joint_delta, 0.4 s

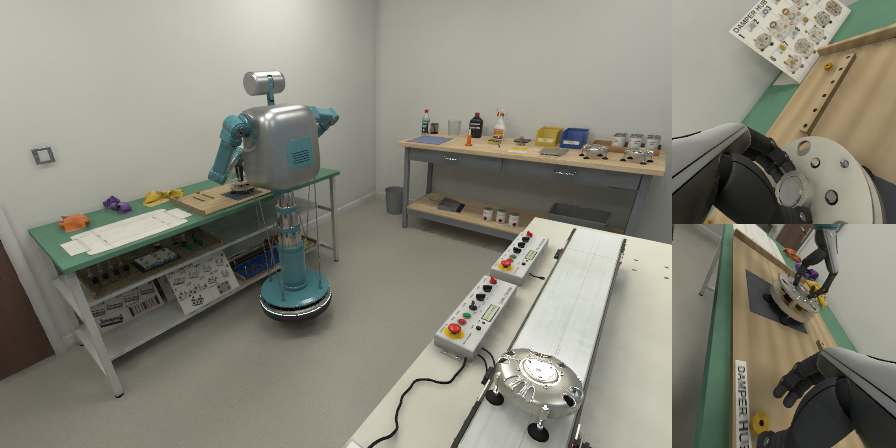R joints 67 81 -115 120 45 -14 12, 298 -293 62, 0 0 -100, 64 77 0, 38, tips 15 20 124, 24 74 126, 6 73 125. L joints 31 14 -55 105 9 -79 38, 431 8 104, 0 0 -100, -93 36 0, 37, tips 17 -20 124, 25 -72 125, 7 -73 125. Torso joints 411. Base. Camera -1534 1245 739, 62 -67 -41, -75 -66 -4

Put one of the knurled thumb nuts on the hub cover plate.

R407456551439402534580499t500500501i500500500m501500500 L500502502500501499500486t500484497i498509498m500507498 B500500500
